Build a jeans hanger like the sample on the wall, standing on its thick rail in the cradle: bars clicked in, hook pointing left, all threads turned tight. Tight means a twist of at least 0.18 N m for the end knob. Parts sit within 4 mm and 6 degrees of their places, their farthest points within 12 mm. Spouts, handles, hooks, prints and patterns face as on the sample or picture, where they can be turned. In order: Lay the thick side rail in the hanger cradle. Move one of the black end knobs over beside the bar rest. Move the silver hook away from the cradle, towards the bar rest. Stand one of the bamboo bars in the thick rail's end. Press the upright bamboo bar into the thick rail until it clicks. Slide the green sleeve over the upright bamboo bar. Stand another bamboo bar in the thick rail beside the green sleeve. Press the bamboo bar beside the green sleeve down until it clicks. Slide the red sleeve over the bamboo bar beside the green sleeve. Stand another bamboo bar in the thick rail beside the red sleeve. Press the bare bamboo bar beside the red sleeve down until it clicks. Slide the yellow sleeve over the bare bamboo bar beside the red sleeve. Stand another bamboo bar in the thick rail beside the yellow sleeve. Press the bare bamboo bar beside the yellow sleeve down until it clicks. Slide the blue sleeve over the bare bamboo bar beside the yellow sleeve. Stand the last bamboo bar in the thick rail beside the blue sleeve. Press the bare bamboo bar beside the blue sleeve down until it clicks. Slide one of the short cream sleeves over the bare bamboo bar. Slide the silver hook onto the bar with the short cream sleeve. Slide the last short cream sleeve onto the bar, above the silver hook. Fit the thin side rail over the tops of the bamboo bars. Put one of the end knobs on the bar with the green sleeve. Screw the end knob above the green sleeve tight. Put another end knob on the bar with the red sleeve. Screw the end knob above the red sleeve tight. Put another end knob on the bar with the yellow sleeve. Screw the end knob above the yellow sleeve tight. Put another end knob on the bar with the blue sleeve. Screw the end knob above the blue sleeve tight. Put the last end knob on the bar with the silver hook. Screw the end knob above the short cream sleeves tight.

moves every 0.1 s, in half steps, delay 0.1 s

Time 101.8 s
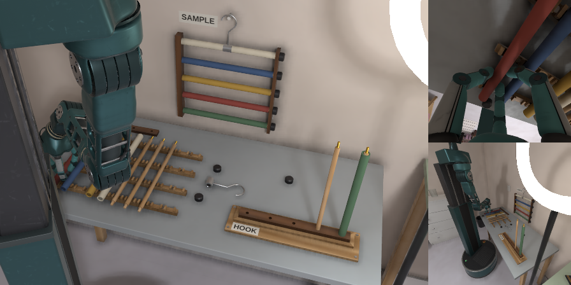C540 R393752515500600501596500473025t500480655i518511654m481511654e445690454

R500488500
R500476500
R500456500
R506440499
R530430498503504496500
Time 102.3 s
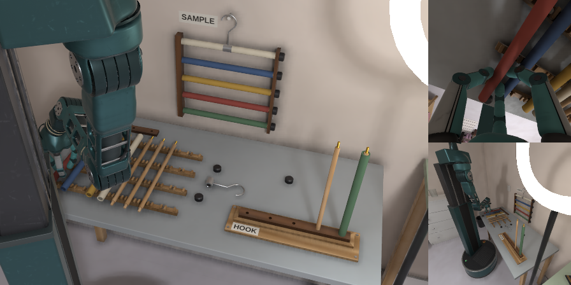C540 R393747515500600501596500473025t500480655i518511654m481511654e445690454

R558432495507508492500
R583440492512510487500
R600448490514510484500
R606458489516512483500
R609464490515512481500
